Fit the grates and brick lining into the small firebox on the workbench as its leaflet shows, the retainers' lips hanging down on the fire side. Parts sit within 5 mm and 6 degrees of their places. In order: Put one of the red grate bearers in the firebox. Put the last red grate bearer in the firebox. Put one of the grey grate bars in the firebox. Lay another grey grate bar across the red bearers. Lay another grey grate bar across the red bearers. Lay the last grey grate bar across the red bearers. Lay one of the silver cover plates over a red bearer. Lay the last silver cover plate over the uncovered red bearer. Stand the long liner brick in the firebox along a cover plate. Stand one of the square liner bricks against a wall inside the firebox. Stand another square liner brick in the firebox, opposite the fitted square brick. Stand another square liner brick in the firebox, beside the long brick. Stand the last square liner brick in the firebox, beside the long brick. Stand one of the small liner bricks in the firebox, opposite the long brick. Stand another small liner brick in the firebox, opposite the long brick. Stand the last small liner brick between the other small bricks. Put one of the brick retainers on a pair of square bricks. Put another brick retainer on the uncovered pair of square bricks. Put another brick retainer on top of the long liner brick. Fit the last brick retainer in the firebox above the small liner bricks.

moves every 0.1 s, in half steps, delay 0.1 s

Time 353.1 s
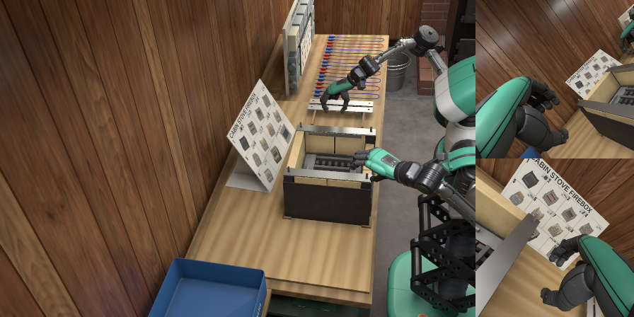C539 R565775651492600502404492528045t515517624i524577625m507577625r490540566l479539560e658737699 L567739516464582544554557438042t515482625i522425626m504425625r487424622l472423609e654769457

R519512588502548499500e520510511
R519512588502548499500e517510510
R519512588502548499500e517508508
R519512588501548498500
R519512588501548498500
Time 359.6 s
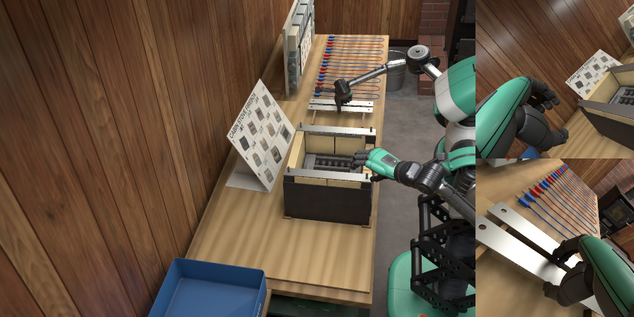C539 R583829729502600508523492597032t515527624i523575625m506574625r490540563l479539557e659762707 L567739516464582544554557438042t515482625i522425626m504425625r487424622l472423609e654769457

R500498500l500500498
R500492500t502526491m500487497r500500497l500500498
R501484502
R502476508t503527490i499488498m500488497r500501497l500501498
R491460498501496502500t503525491i499487497m500485495l500501498
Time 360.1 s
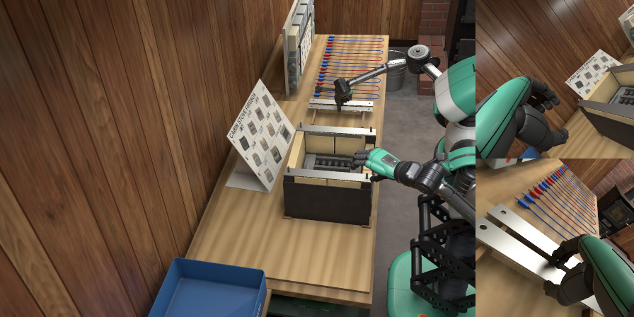C539 R583827730502600508523492597027t514530623i523571625m506574626r490540559l479540554e659762707 L567739516464582544554557438042t515482625i522425626m504425625r487424622l472423609e654769457

R475442476501488502500
R458430451500480500500t504523492i499485497m499483494r499501498l500501499e480472489
R447426439500476500500e471468485
R441428433500472500500e468466481
R439432433498472501500i498487496r500502499l500501499e463468479
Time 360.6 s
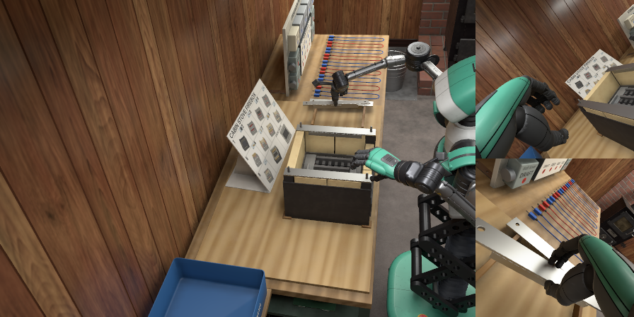C539 R575814722501600508511492599027t514530623i524571626m507573626r490542556l478541552e656757706 L567739517464582544554557438042t515482625i522425626m504425625r487424622l472423609e654769457

R439432433498472501500e465468476
R441432433500472500500
R441432431500472500500
R441430431498472501500
R441432433498472501500
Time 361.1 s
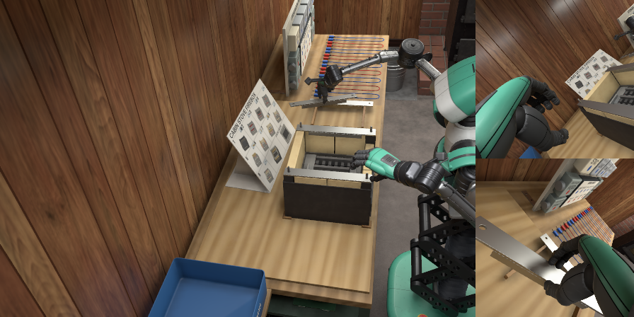C539 R557795702499600507483493598027t514530624i523571625m506573626r490543556l478542551e644748697 L567739517464582544554557438042t515482625i522425626m504425625r487424622l472423609e654769457

R442432435501472502500e461472463
R441432433501472502500e462470458
R441432431500470500500e459472453
R442434430500470500500e461478452
R443436426499472502500e464478449
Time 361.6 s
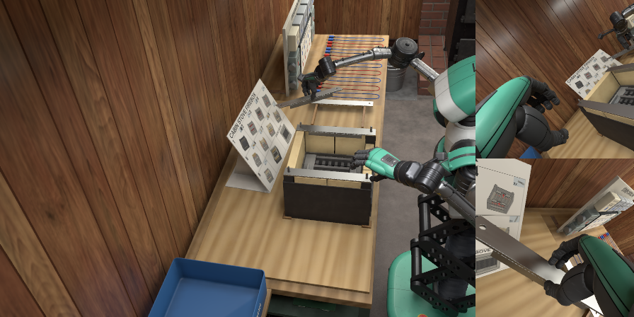C539 R543780686498600506460493592027t514530624i523571625m506573626r490543556l478542551e635742688 L567739517464582544554557438042t515482625i522425626m504425625r487424622l472423609e654768457

R450444420499472502500e466480449
R458454410501468502500e469484452
R468468403500468500500e474490457
R477482396498468501500e478492462
R484492392498468501500e481496468
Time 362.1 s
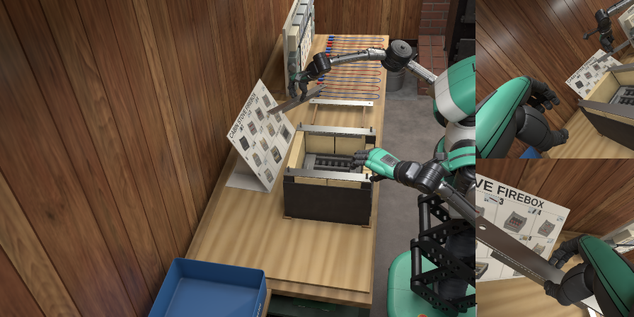C539 R530768664496600505437494577027t514530624i523571625m506573626r490543556l478542551e626738675 L567739516464582544554557438042t515482625i522425626m504425625r487424622l472423609e654768457

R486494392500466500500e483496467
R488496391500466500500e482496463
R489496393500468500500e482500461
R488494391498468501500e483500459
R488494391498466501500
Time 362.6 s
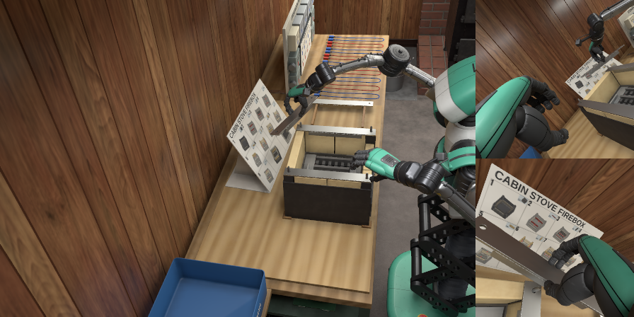C539 R526767636496600503416495555027t514530624i523571625m506573626r490543556l478542551e621737665 L567739516464582544554557438042t515482625i522425626m504425625r487424622l472423609e654769457

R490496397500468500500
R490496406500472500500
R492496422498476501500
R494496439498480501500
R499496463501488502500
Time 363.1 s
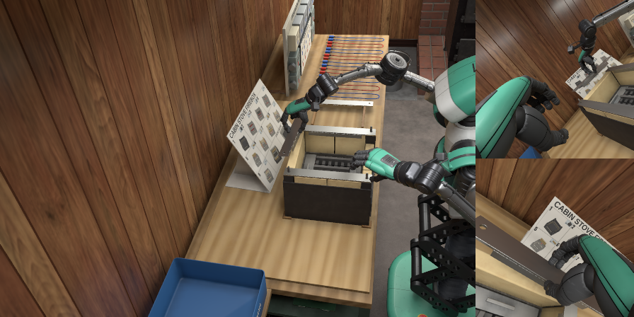C539 R523767608496600501404496528027t515530624i523571625m506573626r490543556l478542551e615739651 L567739516464582544554557438042t515482625i522425626m504425625r487424622l472423609e654768457

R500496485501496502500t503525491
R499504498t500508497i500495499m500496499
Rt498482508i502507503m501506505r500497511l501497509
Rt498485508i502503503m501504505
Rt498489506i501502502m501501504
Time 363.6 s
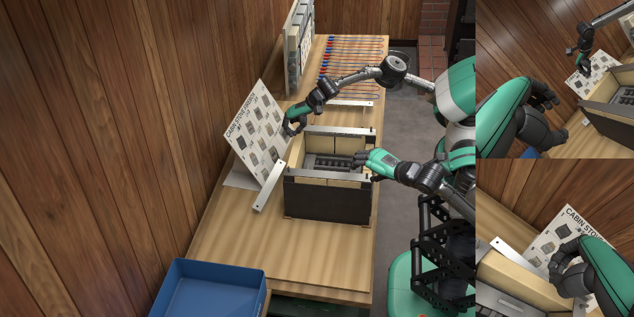C539 R523767605495600501403495525000t517549619i522561623m506558622r490542558l478541552e615740650 L567739516464582544554557438042t515482625i522425626m504425625r487424622l472423609e654768457

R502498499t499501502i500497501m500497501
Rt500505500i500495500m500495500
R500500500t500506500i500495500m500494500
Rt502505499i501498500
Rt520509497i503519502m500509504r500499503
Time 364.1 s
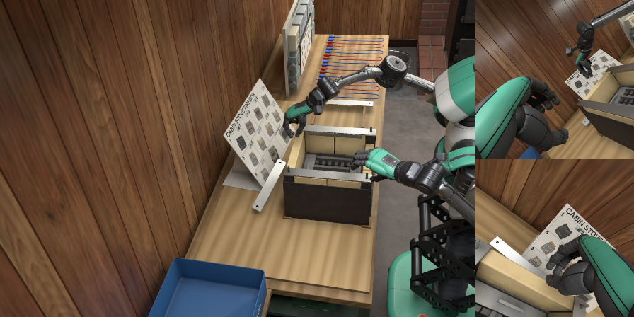C539 R523767605495600501403495525002t515541625i524560626m507557626r490540566l479539560e615740650 L567739516464582544554557438042t515482625i522425626m504425625r487424622l472423609e654768457

Rt540522486i504553495m501537506r499504527l500499510
Rt544536472i503572479m499576493r495541552l494515536
Rt527545460i501556476m498580477r493593535l485555541
Rt501542461i498530480m497557472r494597502l480580515
Rt493526474i498511491r497559483l485564493
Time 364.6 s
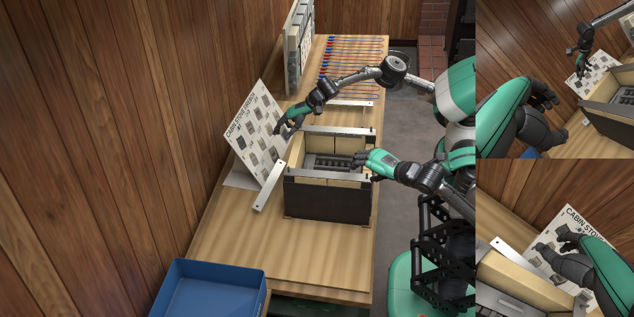C539 R523767605495600501403495525035t565577599i528629611m506627623r486580620l474555597e615740650 L567739516464582544554557438042t515482625i522425626m504425625r487424622l472423609e654768457

Rt493511490i498502498m499506494r500515491l495531483
Rt498497503i494483514m499485511r500496503l500508493
Rt497482511i491451526m499437520r502463517l502488508
Rt488467513i492425522m501403491r505418501l509447514
Rt475457505i497428508m502417460r506413466l516423488
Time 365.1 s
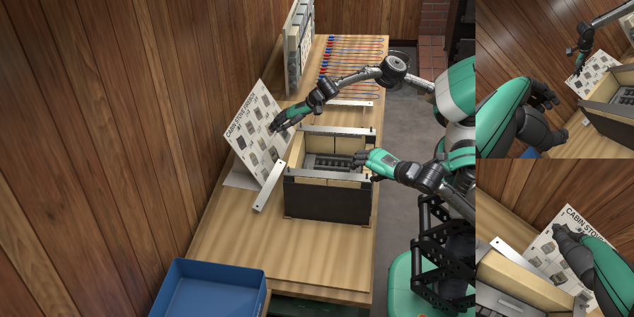C539 R523767605495600501403495525012t556597581i521620617m504628620r483627611l460617591e615740650 L567739516464582544554557438042t515482625i522425626m504425625r487424622l472423609e654768457

Rt470460495i500458498m498458452r505444450l515438462
Rt478473495i499490498m500487475r502482464l512473462
Rt489487496i500496499m501498493l504496482
Rt493495497m501499496r500499494l501499494
R499498504500496500500r500501495l500500496
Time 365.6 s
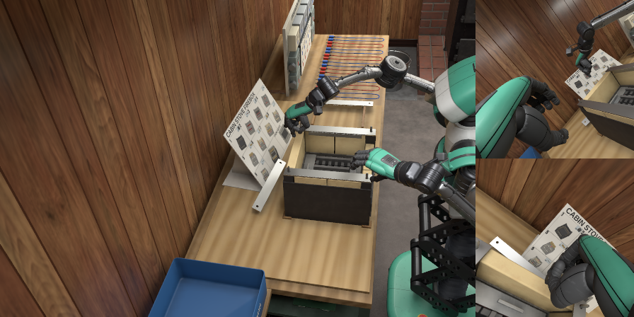C539 R523767605495600501403495525000t525546583i517551626m506544579r490539571l478538564e615740650 L567739516464582544554557438042t515482625i522425626m504425625r487424622l472423609e654768457

R496498516503488503500t498498499
R493500527503478505500t499499499l500501498
R490500540506468509500t499499499
R486500549507462511500t499500499
R484500558505456513500
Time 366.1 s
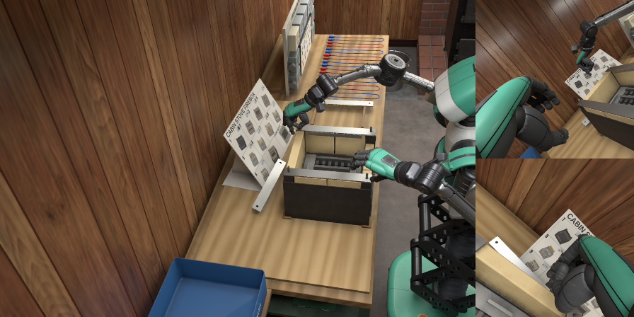C539 R521767610491600503401491510000t522544581i517548625m506544575r490540566l478539560e616741657 L567739516464582544554557438042t515482625i522425626m504425625r487424622l472423609e654768457

R483500562505452513500
R482502565504450515500
R481506563504450515500e516536554
R481514563502450516500
R481526563500450516500
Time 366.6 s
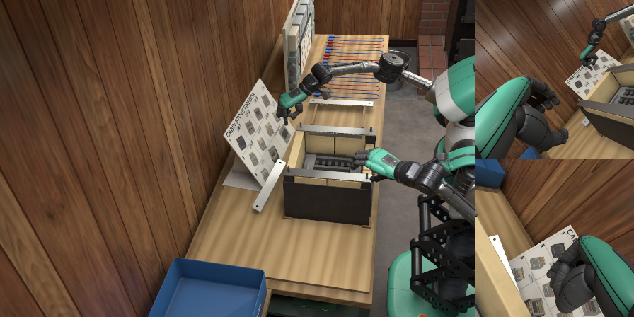C539 R516768625478597501408479467000t521544580i517548625m506544575r490540566l478539560e619749674 L567739516464582544554557438042t515482625i522425626m504425625r487424622l472423609e654768457

R483546560500452515500
R486564555500456515500
R487580545497460513500
R489592538497466511500
R494602524498472509500
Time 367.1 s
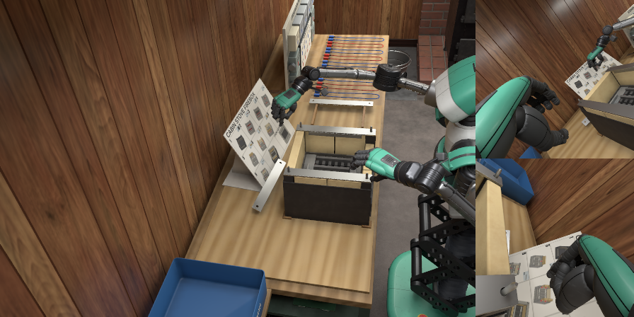C539 R511783640466593487435467432000t521544580i517548625m506544575r490540566l478539560e620769680 L567739516464582544554557438042t515482625i522425626m504425625r487424622l472423609e654768457

R496602518500478506500e497552497
R499594511499484504500
R500580506499488502500
R501562502499492502500
R501542502501494502500
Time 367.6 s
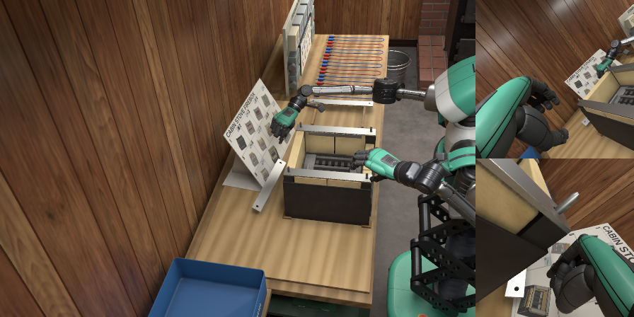C539 R510805644464591480448463423000t521544580i517548625m506544575r490540566l478539560e619780679 L567739516464582544554557438042t515482625i522425626m504425625r487424622l472423609e654769457

R500520500
R500506500
hold
hold
R499522496
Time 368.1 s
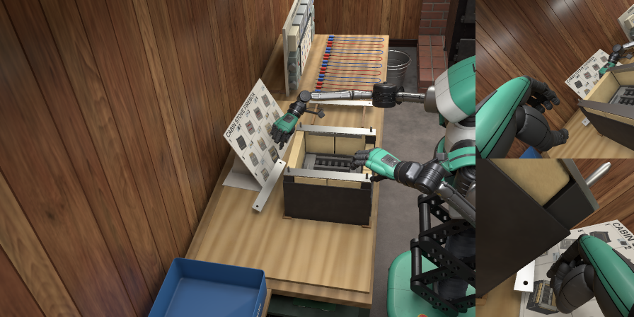C539 R509811644464591479451463422000t521544580i517548625m506544575r490540566l478539560e619783678 L567739516464582544554557438042t515482625i522425626m504425625r487424622l472423609e654769457

R497546490
R504558484
R510552483
R506542490
R493530496
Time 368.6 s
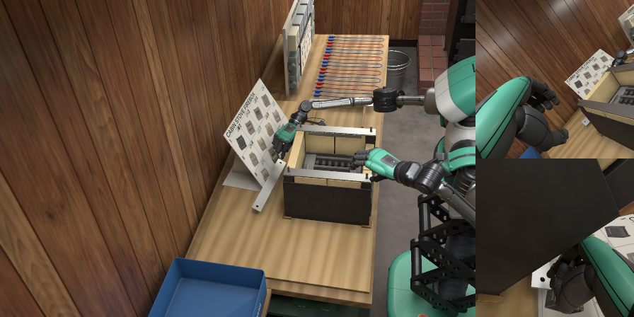C539 R510823641464591479450463422000t521544580i517548625m506544575r490540566l478539560e620788677 L567739516464582544554557438042t515482625i522425626m504425625r487424622l472423609e654769457

R487520497
R489514497
R492512500
R494510502
hold
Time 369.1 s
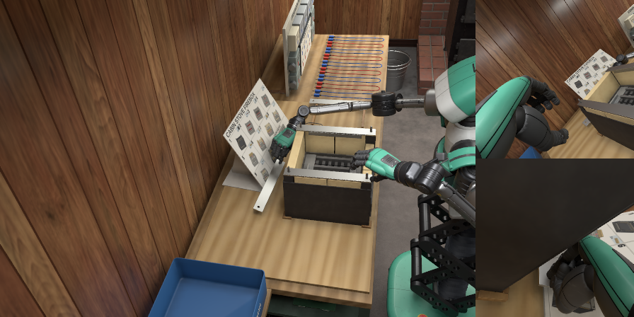C539 R508827640464591479450462422000t521544580i517548625m506544575r490540566l478539560e618790673 L567739516464582544554557438042t515482625i522425626m504425625r487424622l472423609e654769457

hold
hold
R501506504i499501500
R503506510
R505506513
R508508516
